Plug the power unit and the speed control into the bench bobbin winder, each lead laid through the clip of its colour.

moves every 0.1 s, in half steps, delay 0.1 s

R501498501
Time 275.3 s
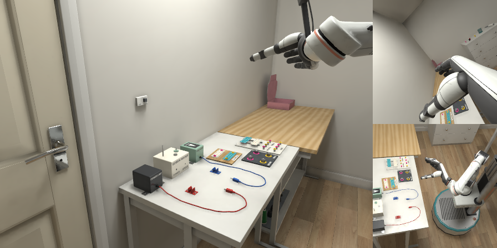C517 R568502455451523584584486553136t521485675i530648677m506649678r482650673l460647646e676501394

B503504500
B510515500
B519527500
B523533501
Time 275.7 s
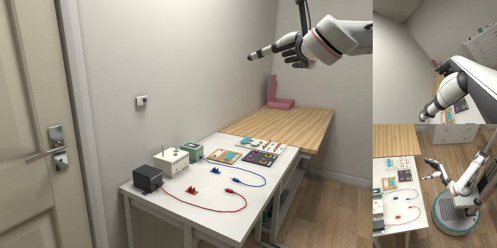C517 R562502454451523584584486553136t521485675i530649677m506649678r482650673l460647646e669501392

R497502500 B522531501
B515521500
hold
hold
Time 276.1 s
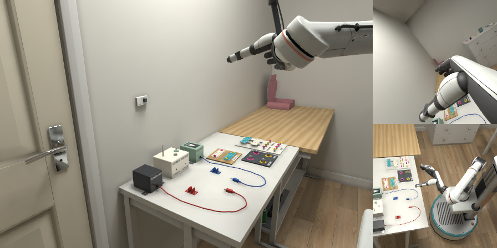C517 R549503450451524584584486552136t521484675i530649677m506649678r482650673l460647646e657501389

hold
hold
hold
hold
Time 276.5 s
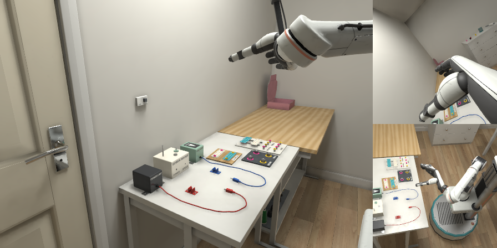C517 R550502451451523584584486553136t521484675i530649677m506649678r482650673l460647646e658501389

hold
hold
Ri498500500m500486500r500495501
Ri495500500m500452489r500467498l502482507
Ri493500499m502424458r502419471l506440504
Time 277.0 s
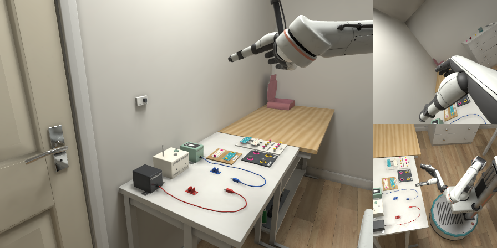C517 R550502451451523584584486553133t521485675i528648677m506629677r482639674l461643648e658501389

Ri494500499m503433435r503417436l510412472
Rr502448429l508432436
Rm502491476r502486456l504470442
Rm500497490l501498469
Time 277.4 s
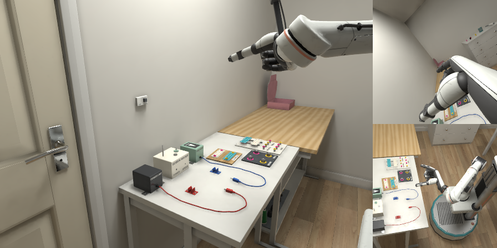C517 R550502450451523584584486553100t521484675i522648676m509563614r485556605l470553605e658501389

Rm500499493r501500497l500503491
Rr500500497l500502495
Rr500500497l500501496
Rr500500497
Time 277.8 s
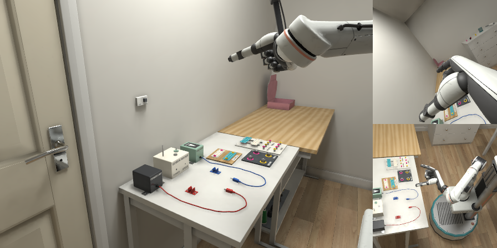C517 R550502451451523584584486553099t521484675i522648676m509562606r486556597l470556586e658501389

Rr500500497
Rr500501498
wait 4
R501510504496500499500t500502500i500493502
R501522507490498499500t500507501i500486502
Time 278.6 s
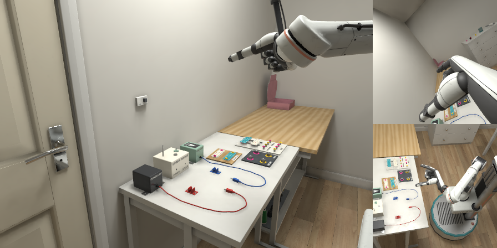C517 R550503451451524584584486553099t521484675i522648676m509562606r486557594l470556585e658501389

R500536511486498497500t500512501i500482502
R501546516482498496500t500515501i500486500
R501560518480496492500t500513500i500488500
R501570521482494487500t500513500i500488500
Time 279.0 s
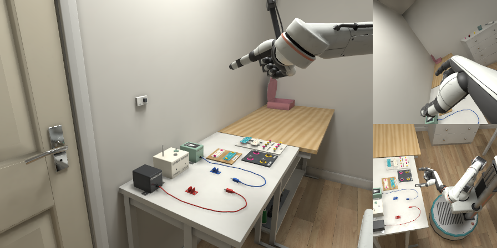C517 R550513453451535580583490555074t522499677i522628678m509562606r486557594l470556585e659501389

R500578523483494486500t500513500i500487500
R499586524483494483500t500513500i500488495
R499590524482494482500t500511500i500488487
R499588524483494483500t500509496i501488479
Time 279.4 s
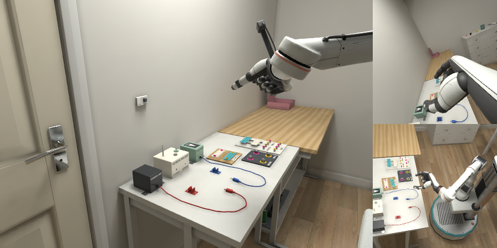C517 R549532458453550573579488560050t522515677i522611675m509562606r486557594l470556585e659501390

R499590524483494483500t500509490i502490484
R499590524484494484500t501510483i502490492
R499588524484494484500i501497499
R500592525483494486500t500505489i500495500
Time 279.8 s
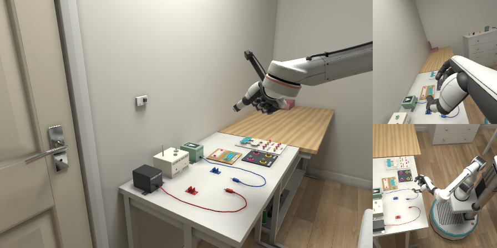C517 R549553463456563564575486565030t523528663i524597657m509562606r486557594l470556585e655501390

R497590525483494489500t501508494i500497500
R497590525483496489500t500503500i500498499m500500499r500500499
R499588524483496489500t501508499i502491496m500500497r500500497l501500497
R499592524482496490500t500500499i500499500m500501500r500500499l500499500
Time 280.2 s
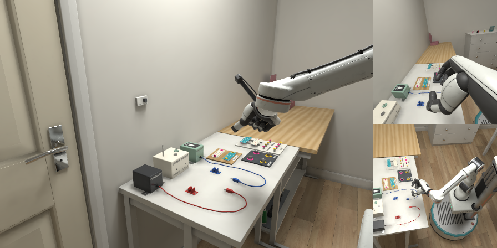C517 R548574468461574554571488569022t523534657i524594656m509562605r486557594l470556585e649502392

R499588524483498492500t501501497m500500501r500500501
R499590527482498493500t501501499
R499590527482498493500t501505498i501496499m500500499r500501500l501500500
R499592527483498494500t501512496i502489495m500500496r500500496l501501497
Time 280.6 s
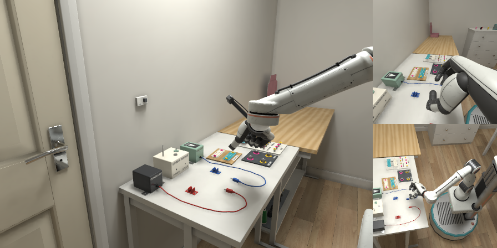C517 R548592472464582544570492571019t524537655i524593656m509562605r486557594l469555585e642503394

R499590524483498497500t500502500i500501500m500500501r499500500l501500500
R500586520484500499500m500500502r500500501l500500501
R501580513490500499500
R501572507
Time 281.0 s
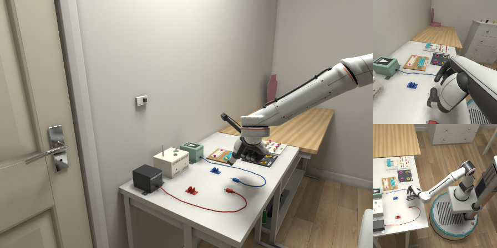C517 R547615477467589533569499572014t524541654i525592656m509562605r486557593l470555585e631507400

R501556501
R503546500
R501530499
R503520500
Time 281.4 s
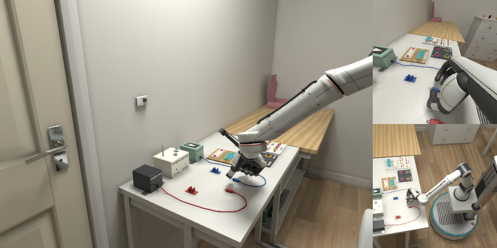C517 R547627477467589532569500572016t524540655i525593656m509562605r486557594l470555585e625509402

R503508500
R503502500
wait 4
R503496500
hold
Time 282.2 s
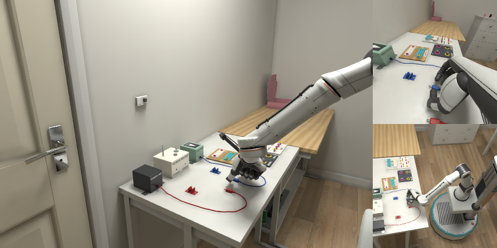C517 R547629477467589532569500572016t524540655i525593656m509562605r486557594l470555585e625509402

hold
hold
R504500499
R507504499499500501500
R510506499
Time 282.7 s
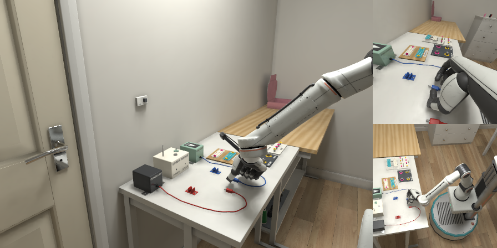C517 R548630477467589532569500572016t524540655i525593656m509562605r486557594l470555585e625509402

R510506499
R507506499
R507508499
R507508499
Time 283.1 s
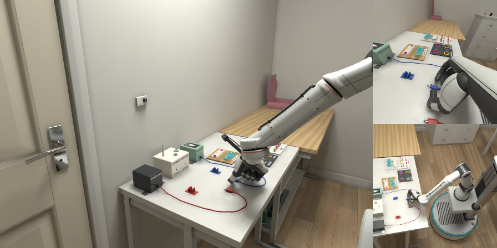C517 R549631477466589531569501572016t524540655i525593656m509562605r486557594l470555585e625509402

R506508500
R503510500
R503510500
R503508500
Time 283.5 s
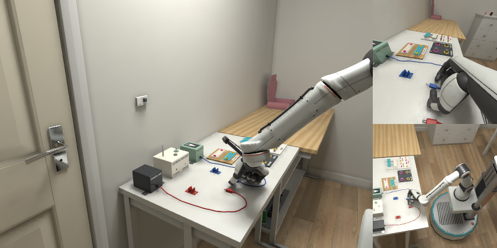C517 R550634477466589531569501572016t524540655i525593656m509562605r486557594l470555585e624510403

R503506500
R501504499
R500506500
R500508500
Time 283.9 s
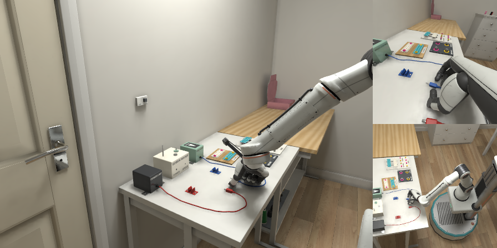C517 R550635477466589531569500572015t524541654i525593656m509562605r486557594l470555585e623510403

R503498500
Rt500499501i499500501
hold
hold
hold
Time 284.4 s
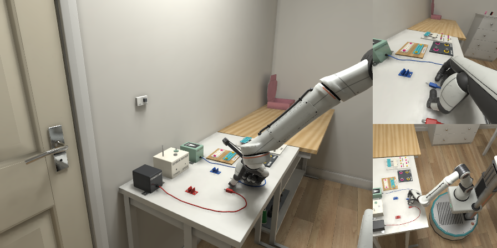C517 R550635477466589531569500572016t524540655i524593656m509562605r486557594l470555585e623510403

Ri500501501
Rt500505500i500495501
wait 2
Rt500502500i501494500
hold
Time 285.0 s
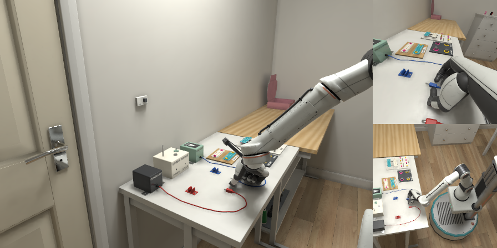C517 R550635477467589531569500572009t524545655i525589657m509562605r486557594l470555585e623510403

Rt500502500i501494500
Rt500503500i500495500
Rt500503500i500495500
Rt500504500i501495500
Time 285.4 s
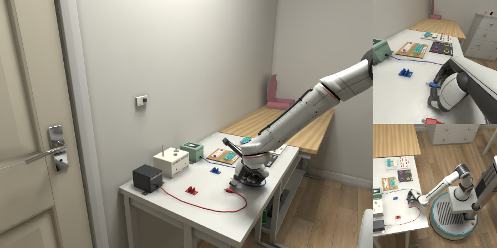C517 R550635477466589531569500572002t525548655i526581657m509562605r486557594l470555585e623510403

Rt500504500i501495500
Rt500502499i500497498l500500499
Rt501507496i501493495m500500496r500500496l500501497
Rt501513493i502488492m500499495l501501496
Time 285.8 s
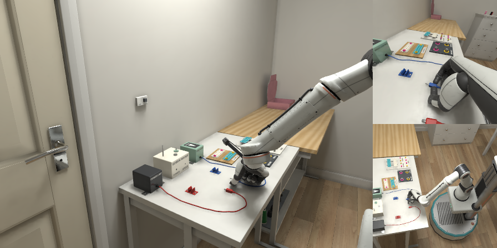C517 R550635477466589531569501572001t525549655i526579657m509562605r486557594l470555584e623510403

Rt501510496i502491495r500500496l501501496
R501492501t500504498i501495497m500500495r500500496l501501496
R501482501m500500495r500500496
R500470500r500501496l501501497
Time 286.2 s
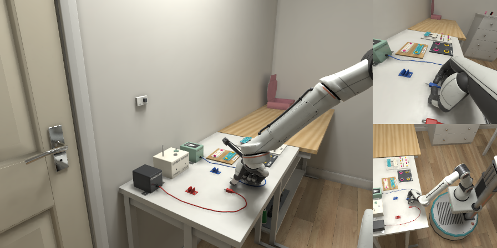C517 R550634477466589531569501572000t524549654i526579656m509561598r486557587l470557579e624510403

R497460500t501505498m500500496r500501496l500501497
R483458508499498499500i501495498m500500496r499501496l500501497
R460464517
R441476525500496500500m500501496r499501497l500501497
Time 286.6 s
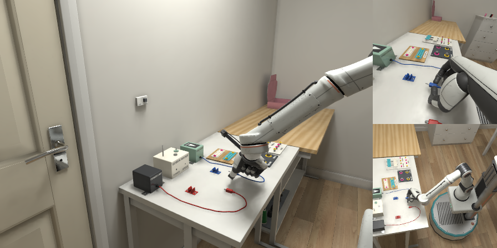C517 R547626478467589531568501573000t525549654i526579656m509561593r486558583l469558575e627508402

R429490528500494500500t501506498i501494497
R424496531501494501500t501507497i501493496m500502498r500502498
R422500533501494501500t501509496i501492495m500502499
R422502533500494503500t501510496i502490495r500502499l500500499
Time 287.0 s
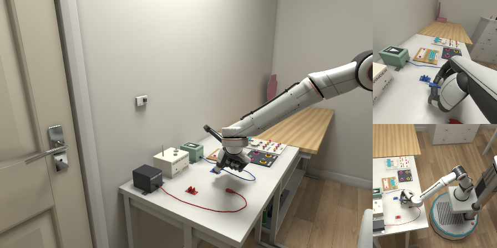C517 R528624485466590529565500576000t525549653i526579656m509563590r486560580l469559573e615515407

R425504533500494503500t501511495i502489494
R429504531t502513495i503488493
R436506533503496503500
R445506530t502514495i503486493
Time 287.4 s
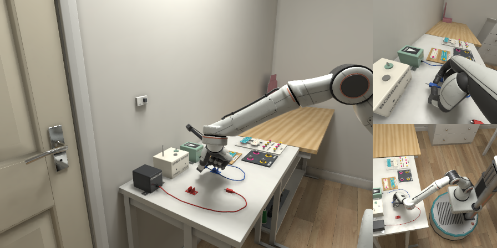C517 R514626492465590528563501577000t525550653i527579656m509564589r486561580l469559572e606522411

R459506527
R469504523
R482504516
R492502508
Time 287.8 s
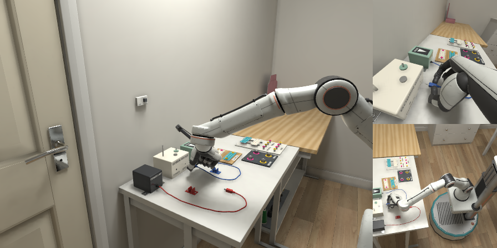C517 R505628497465589528563500578000t525550654i529578657m509564589r486561580l469559572e599530414

R497500503t502512495i500487493m500500499r500501499
Rt501507497i498491495
Rt501505498i498493496
hold
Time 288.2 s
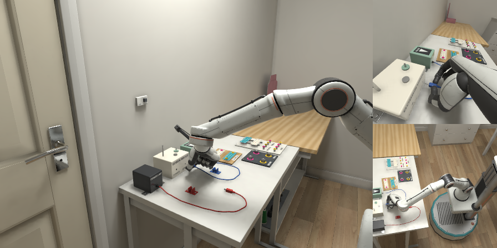C517 R504628498464589528563501578000t525550654i526578657m509564589r486561579l469559572e598532415

Ri501494497
R501498504499500499500
R497496508496502496500
R494498511494504492500
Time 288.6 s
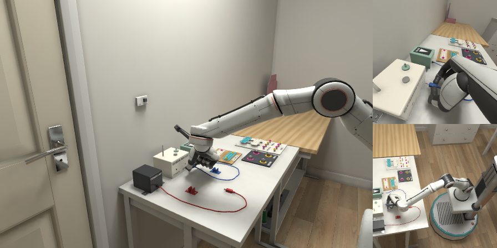C517 R503628499466590527563501578001t525549654i526578657m509564588r486561579l469559572e597533416

R494500508496504493500
R494500506t501508497i501492496
R497498503t501507497i501493496
R497496503t501507498i501494497
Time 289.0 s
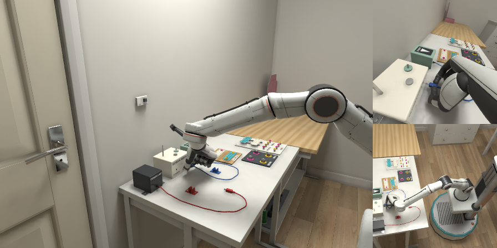C517 R502628500469592526564500576001t525549654i526578657m509564588r486561579l469559572e594537417

R496498504
R496498504
R499498504
R500498503t502508497i501492496
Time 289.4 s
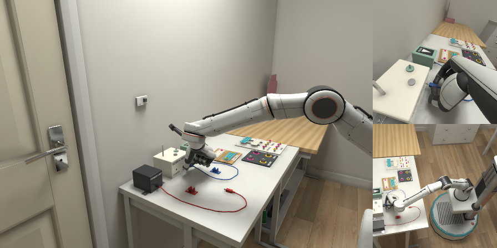C517 R501628501469591526564500577000t524550654i526579657m509564588r486561579l469559572e594538417

Rt503509496i502491495
Rt503511495i502489494
Rt503512495i503488493
R497498503t504519491i504482489m500500501r499500501l501500501
R496498504t504523489i504478486r499500500
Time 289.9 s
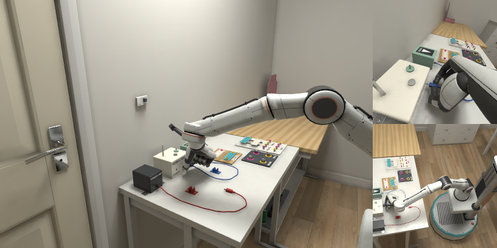C517 R501628501469591526564500577000t524550654i526578657m509564588r486561579l469559572e594538417

R494498506500502500500t504524489i504477486l501500500
R493498507500506500500t505524488
R492500506500508500500i504477485
R490500507500508500500
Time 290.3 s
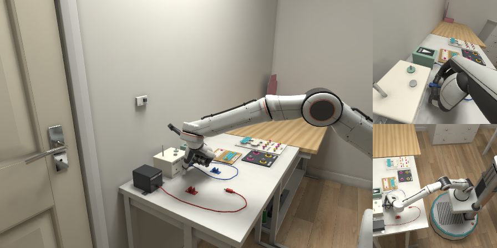C517 R500628502470591527567500574000t523551654i527579657m509564589r485561580l469559572e592541418

R489500508500508500500
R490500507500508500500
R492498508
R490498510500502500500
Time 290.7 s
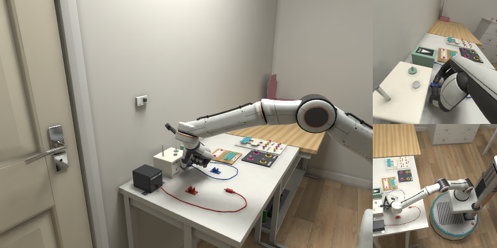C517 R499628502471591529571500570000t522551654i526579657m509564589r485561580l469559572e589545419

R492496511t506522489
hold
R496498507
hold
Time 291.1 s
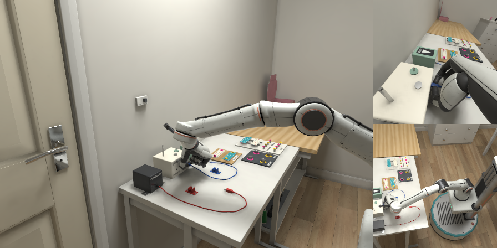C517 R498628503472591529572500570000t522551653i526579657m509564589r485561580l469559572e588547419

hold
R501498501
hold
R501498501
hold
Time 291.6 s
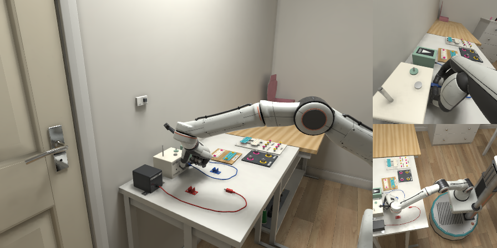C517 R498628503472591529571500570000t522551653i526579657m509564589r485561580l469559572e588546419

R503498500
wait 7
Rt504518491i504481488r501500500l499500500
Rt501507497i501492496
Rt500499500i501500500
Ri500501500
Rt500498500i500502500
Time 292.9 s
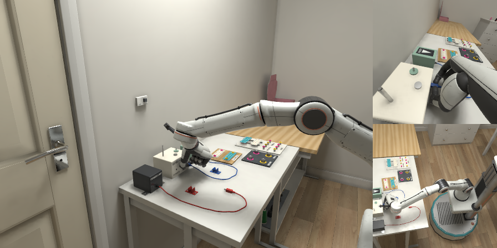C517 R498628503472591529571500570000t522550654i526579657m509564589r486561580l468559572e589546419

Rt501498500i500502500
Rt501495500i500506499m500499502r500499501l501499501
Rt501489501i498514499m500499507r499499502l501500502
Rt501491501i498512499m500499508r499497509l502497507
Rt501496501i499507500m500500509r500497507l501498505
